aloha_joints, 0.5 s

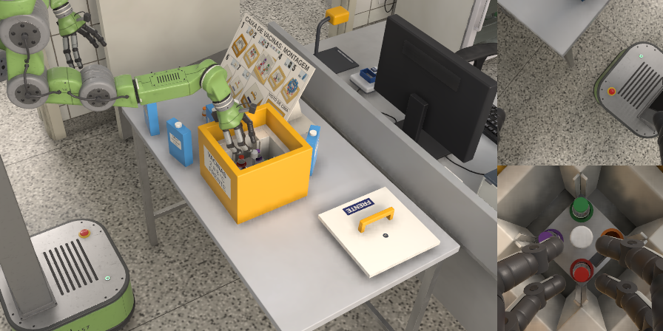R joints 15 -10 73 31 13 -86 147, 583 -387 162, 29 -29 -91, -71 -71 0, 24, tips 18 -20 147, 18 20 146, -18 20 147, -18 -21 147. L joints 29 -41 41 123 137 158 134, 318 213 228, 24 -32 -92, -78 -62 1, 126, tips 18 74 147, 18 -74 147, -18 -74 147, -18 74 147. Torso joints 792. Base. Camera -122 -1559 1355, 38 62 -68, 86 -51 1
[0.500, -0.720, 0.711, 2.152, 2.390, 2.765, 2.339, 1.00, 0.018, 0.074, 0.147, 0.018, -0.074, 0.147, -0.018, -0.074, 0.147, -0.018, 0.074, 0.147, 0.264, -0.179, 1.270, 0.546, 0.220, -1.504, 2.560, 0.19, 0.018, -0.020, 0.147, 0.018, 0.020, 0.146, -0.018, 0.020, 0.147, -0.018, -0.021, 0.147, 0.792, 0.000, 0.000, 0.000]

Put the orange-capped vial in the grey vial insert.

[0.500, -0.719, 0.712, 2.151, 2.390, 2.766, 2.338, 1.00, 0.018, 0.074, 0.147, 0.018, -0.074, 0.147, -0.018, -0.074, 0.147, -0.018, 0.074, 0.147, 0.213, -0.228, 1.482, 0.568, 0.400, -1.750, 2.466, 0.19, 0.018, -0.020, 0.147, 0.018, 0.020, 0.146, -0.018, 0.020, 0.147, -0.018, -0.021, 0.147, 0.792, 0.000, 0.000, 0.000]
